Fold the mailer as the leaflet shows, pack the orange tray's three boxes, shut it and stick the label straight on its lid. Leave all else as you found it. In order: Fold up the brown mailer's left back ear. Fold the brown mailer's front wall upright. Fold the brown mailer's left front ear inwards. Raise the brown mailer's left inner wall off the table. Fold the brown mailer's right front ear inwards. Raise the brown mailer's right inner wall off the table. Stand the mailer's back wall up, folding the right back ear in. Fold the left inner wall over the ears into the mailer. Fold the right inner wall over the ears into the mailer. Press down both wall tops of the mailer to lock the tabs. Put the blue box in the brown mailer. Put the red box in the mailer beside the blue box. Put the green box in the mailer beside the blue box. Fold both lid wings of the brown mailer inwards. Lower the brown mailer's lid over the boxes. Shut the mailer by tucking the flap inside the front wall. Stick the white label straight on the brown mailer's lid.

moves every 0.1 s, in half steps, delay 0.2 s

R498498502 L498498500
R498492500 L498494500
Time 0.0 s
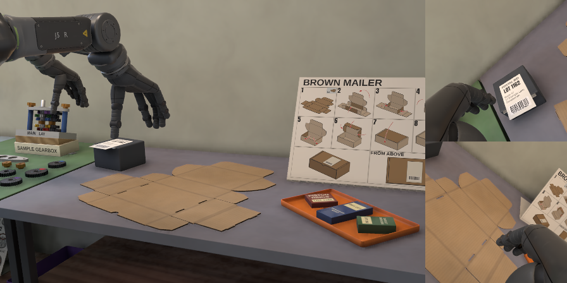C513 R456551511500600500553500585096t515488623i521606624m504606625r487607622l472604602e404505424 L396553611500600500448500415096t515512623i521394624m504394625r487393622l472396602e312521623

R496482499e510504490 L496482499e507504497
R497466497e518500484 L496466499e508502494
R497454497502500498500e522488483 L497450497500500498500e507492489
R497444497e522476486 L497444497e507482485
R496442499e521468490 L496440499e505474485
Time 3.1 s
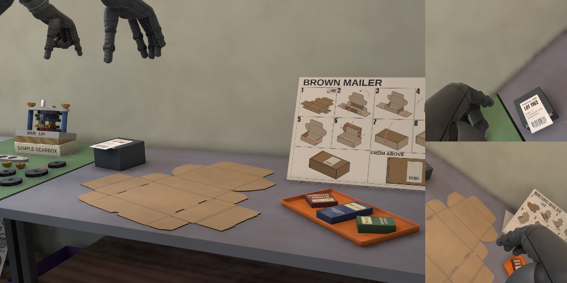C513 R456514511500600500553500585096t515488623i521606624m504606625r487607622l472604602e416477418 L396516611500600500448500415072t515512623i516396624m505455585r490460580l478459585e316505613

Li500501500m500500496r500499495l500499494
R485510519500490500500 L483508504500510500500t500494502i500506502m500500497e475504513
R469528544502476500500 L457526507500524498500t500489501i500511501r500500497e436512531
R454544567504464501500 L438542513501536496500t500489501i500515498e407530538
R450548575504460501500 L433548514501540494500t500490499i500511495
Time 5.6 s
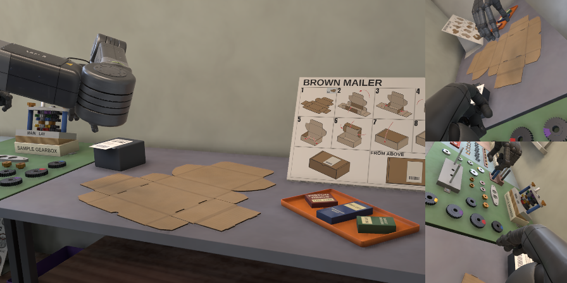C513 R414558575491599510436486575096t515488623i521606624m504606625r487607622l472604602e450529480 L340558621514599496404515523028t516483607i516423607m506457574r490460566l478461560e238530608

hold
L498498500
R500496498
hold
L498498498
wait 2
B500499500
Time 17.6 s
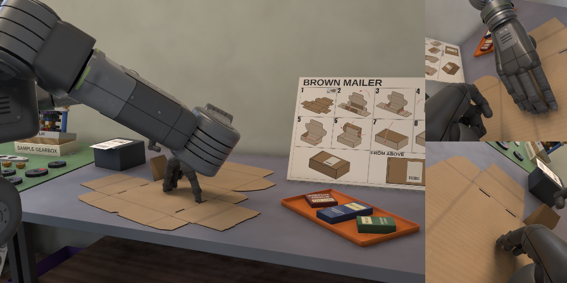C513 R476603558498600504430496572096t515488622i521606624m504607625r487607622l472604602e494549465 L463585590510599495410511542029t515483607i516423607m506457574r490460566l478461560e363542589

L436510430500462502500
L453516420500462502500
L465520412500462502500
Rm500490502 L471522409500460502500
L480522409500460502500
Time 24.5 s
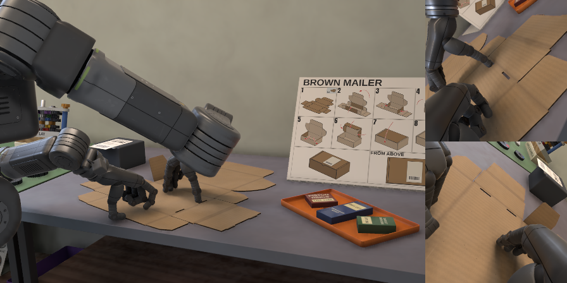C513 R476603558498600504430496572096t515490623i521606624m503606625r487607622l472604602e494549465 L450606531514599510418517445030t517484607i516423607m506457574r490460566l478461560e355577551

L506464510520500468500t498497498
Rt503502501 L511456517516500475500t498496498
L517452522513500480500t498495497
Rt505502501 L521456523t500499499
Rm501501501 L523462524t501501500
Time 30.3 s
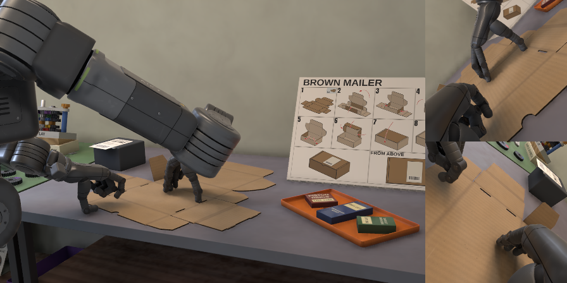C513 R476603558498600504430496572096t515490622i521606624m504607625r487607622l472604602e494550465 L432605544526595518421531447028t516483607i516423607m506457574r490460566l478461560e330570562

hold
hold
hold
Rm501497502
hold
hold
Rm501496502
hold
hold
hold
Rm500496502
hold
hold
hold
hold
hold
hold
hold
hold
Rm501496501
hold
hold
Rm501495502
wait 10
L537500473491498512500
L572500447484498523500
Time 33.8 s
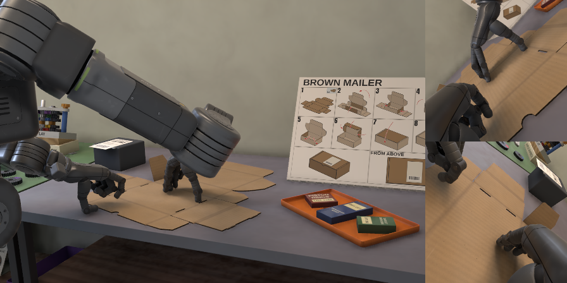C513 R476603558498600504430496572096t515490622i521606624m504607625r487607622l472604602e494550465 L432605544526595518421531447028t516483607i516423607m506457574r490460566l478461560e330570562

Rm501495501 L594496429479500528500e644538455
L584500435482500527500e631522458
L555510457487500520500
L524522483
Rt503502501 L507518504
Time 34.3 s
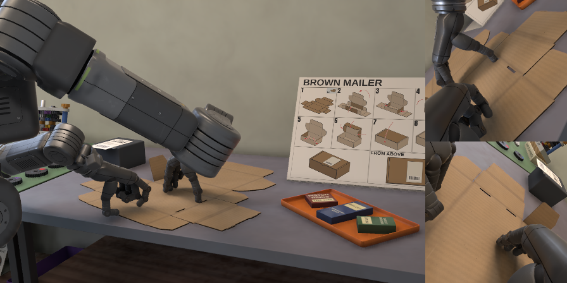C513 R476603558498600504430496572096t515490622i521606624m504607625r487607622l472604602e494549465 L448605531508600505418510443028t516483607i516423607m506457574r490460566l478461560e353576555

L506506510
L509502514500500498500
Rm501495502 L509500512503500495500
L506494510512500484500
L502486509519500471500
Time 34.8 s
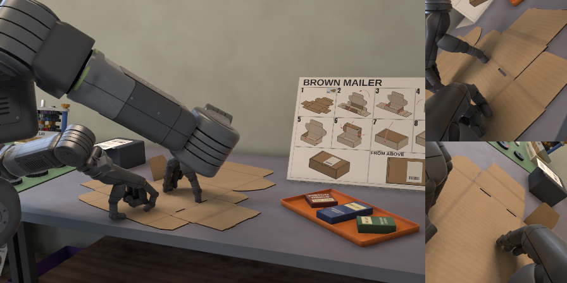C513 R476603558498600504430496572096t515489622i521606624m504606625r487607622l472604602e494549465 L450607531506600504418507444029t516484607i516423607m506457574r490460566l478461560e359577553

L500480508523500464500
L501476506524500465500t499497498
Rm502495502 L503470507524500465500t498496498e473500502
L508464512522500468500e482496506
L514456520516500473500t497495497e491494510
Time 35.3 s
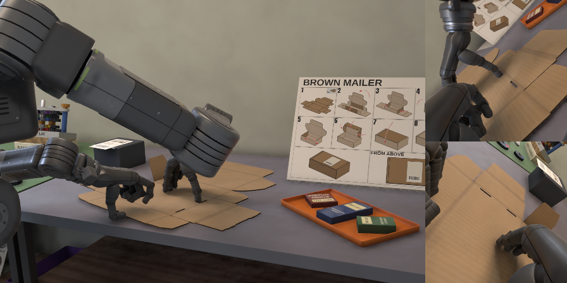C513 R476603558499600504430496572096t515489622i521606624m503606625r487607622l472604602e494549465 L450604531527594519422534447031t518486608i516423607m506457574r490460566l478461560e352577552

L519452525513500480500e501494513
L524454530t497494497e513492517
L527460533t497495497e520490519
L525472532500498500500
Rm503494502 L519488525497498505500
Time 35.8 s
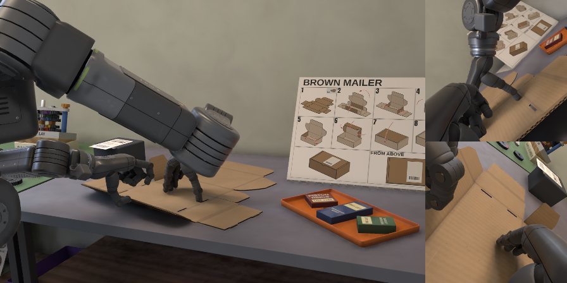C513 R476603558499600504430496572096t512490622i521606624m503607625r487607622l472604602e494549465 L454594534542586528429551451028t516483606i516423607m506457574r490460566l478461560e351577554

Rt507501501 L498510502491500512500t498500499
L473526482490500516500t499501500
L448540484490500516500t499502500
L434544499491500514500e446496510
Rt507502500m502495501 L428540520491500512500t500502500e432484528
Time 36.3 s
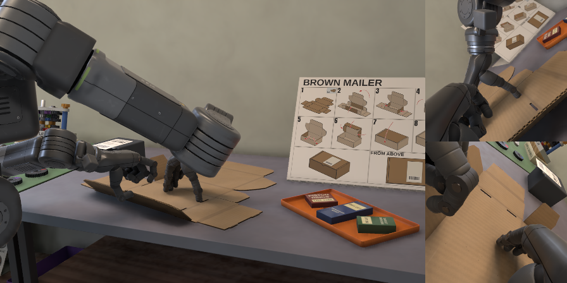C513 R476603559498600504430496572096t513489622i521606624m504606626r487607622l472604602e494549465 L453595535534591524425542448025t515480605i516423607m506457574r490460566l478461560e354576554

L428534535492500508500t501502501e427476535
L432526548494500507500e423468540
L438520549497502505500
Rt506502501 L459512536t501501500
L482506516500500502500
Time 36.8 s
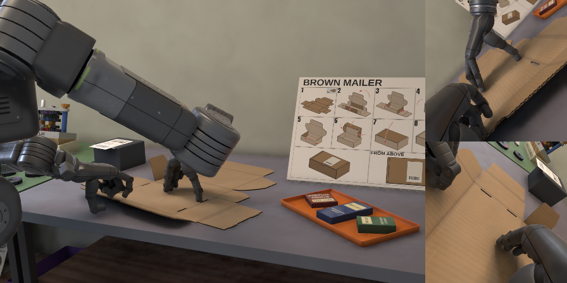C513 R476603558498600504430496572096t513490622i521606624m504607625r487607622l472604602e494549465 L436604541526595518422532446028t515483607i516423607m506457574r490460566l478461560e338572560

hold
hold
hold
hold
L500498500
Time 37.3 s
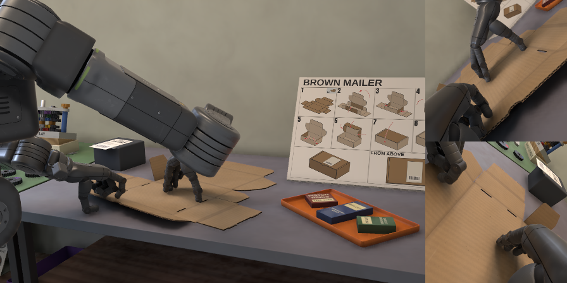C513 R476603558498600504430496572096t514490622i521606624m504607625r487607622l472604602e493549465 L432605544525595518422531446028t516483607i516423607m506457574r490460566l478461560e332569563

hold
hold
hold
hold
hold
Rm501494502
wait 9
L522500521500498498500
L538498539503498495500
Rm501494501 L535480537510496484500
L516462520518494475500e493502496
L506450510524492468500e488506489
L509448514524492468500
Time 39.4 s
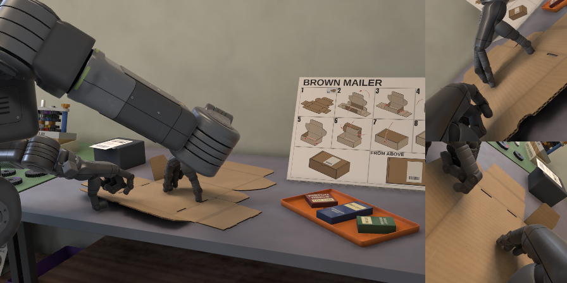C513 R476603558498600504430496572096t514490622i521606624m504606625r487607622l472604602e493549465 L437603550529593521424536446028t516483607i516423607m506457574r490460566l478461560e334569564

Rm501494502 L518450520520492474500
L524456528512492484500
L533466536503492497500
L537476543492492508500t499498499
L541488546483492519500
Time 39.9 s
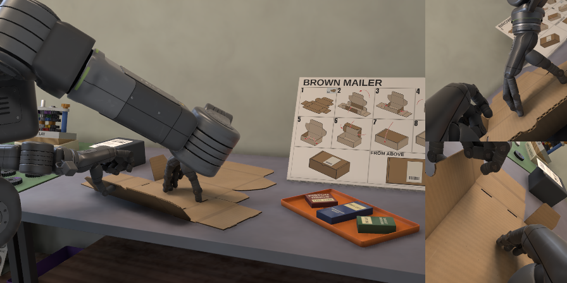C513 R476603558499600504430496572096t514490622i521606624m504606625r487607622l472604602e494549465 L441592554546580538438560450030t517485607i516423607m506457574r490460566l478461560e333571562

L541498546478492526500t498497498e562490526
Rm502494502 L539508544475492529500e564486527
L536514541473492531500t499497498
L531520534471494530500
L528526531471496530500
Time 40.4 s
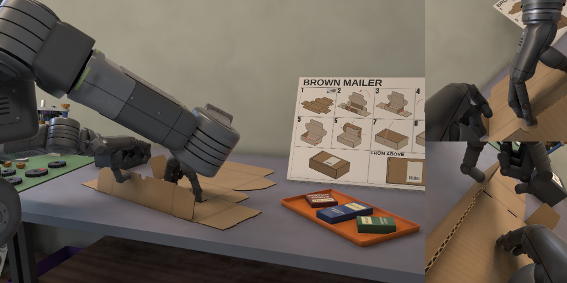C513 R476603558498600504430496572096t514490622i521606624m504607625r487607622l472604602e494549465 L449590564532590529434543438028t516483607i516423607m506457574r490460566l478461560e346569566

L523526526471496530500
L519528523471496530500
L514528518471496528500
L511530517473496527500t500499500
L509532514479498522500t500499500
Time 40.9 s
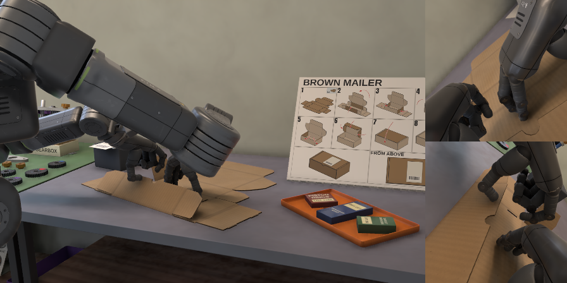C513 R476603558499600504430496572096t514490622i521606624m504607625r487607622l472604602e494549465 L454596570507599507431510429028t515482606i516423607m506457574r490460566l478461560e359566569

Rm503493502 L507536514481500518500t501499500
L506538512484500515500e518494504
L506538512489500512500
L504536511494500507500t502497499
Rm502494501
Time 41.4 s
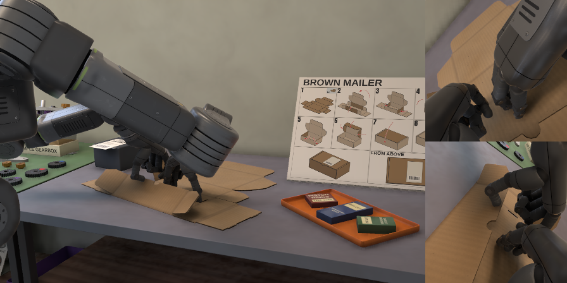C513 R476603558499600505430496572096t512490622i521606624m504606626r487607622l472604602e493549465 L455599571490599489432485428030t515485607i516423607m506457574r490460566l478461560e367563570

Lt503495498
hold
Lt502493498
Rm501496502 Lt503493498
Lt503492497
Rt508501501m500497502
Rm500497501 Lt503492497
L503532507t503492497
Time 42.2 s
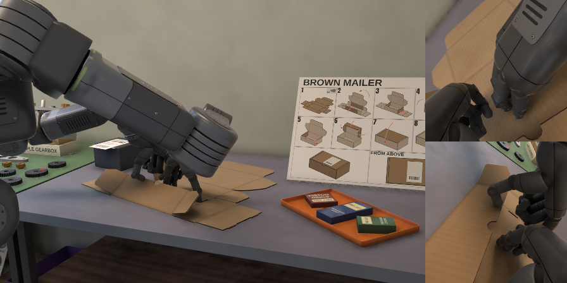C513 R476603558498600505430496571096t512490622i521606624m505605626r487607622l472604602e493550465 L456599571487598486432480429031t515486607i516423607m506457574r490460566l478461560e369562571

Rm500498501
Rm500499501 Lt503492497
Rt509502501
Rm500500501
hold
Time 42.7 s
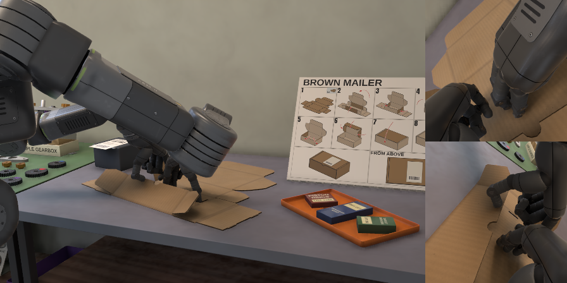C513 R475603558498600505430496571096t512490622i521606624m504604625r487607622l472604602e493550466 L455599571487598486432480429029t516484607i516423607m506457574r490460566l478461560e368563571

hold
Rm500501501
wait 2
Lt503493498
Rm500502500
hold
Rt510501500 Lt503492498
hold
Rm500502501
Rm500502501 Lt504492498
Rt509501501
hold
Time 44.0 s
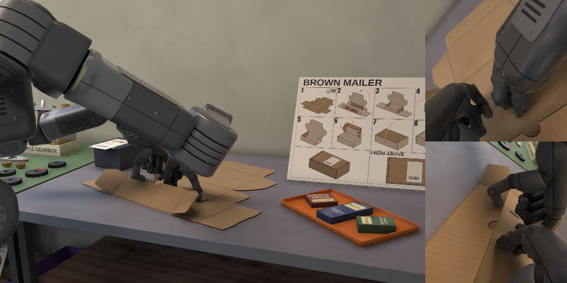C513 R476603558499600504430496571096t512491622i521606624m504606625r487607622l472604602e493549466 L455599571487598486432481429029t516483607i516423607m506457574r490460566l478461560e368563571

hold
Rm500503501
Rm500503500
hold
Rm500504500
hold
hold
Lt504491498
hold
hold
Rm500504500
hold
hold
Rt510500500m500505500
hold
Lt505491498
hold
Lt505490498
Rm499505500
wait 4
Rm500501501
hold
Rm500499501
Rm500498501 Lt504489497
Rm500497501
Rm500496501
hold
Rt510501501m501495501
hold
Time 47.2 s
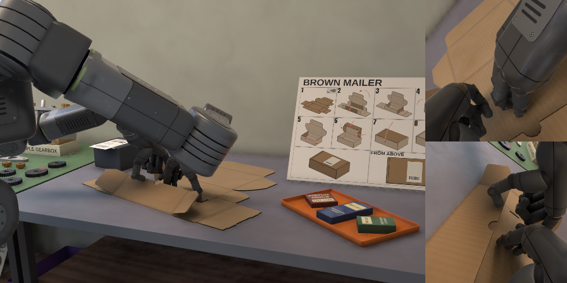C513 R476603558499600504430496571096t512490622i521606624m503610625r487607622l472604602e493549466 L455599571487598486432481429029t516483607i516423607m506457574r490460566l478461560e368563571

Rm501494501
Rm501494501 Lt504489498
Rm501494501 L500520502505500497500
Rm501493502 L486496491513506489500
L467478484521510480500
Rm500493502 L447464480524510475500
Rm499492502 L429464488525506473500t500496499
Rm499491502 L410474500522506474500t499500500
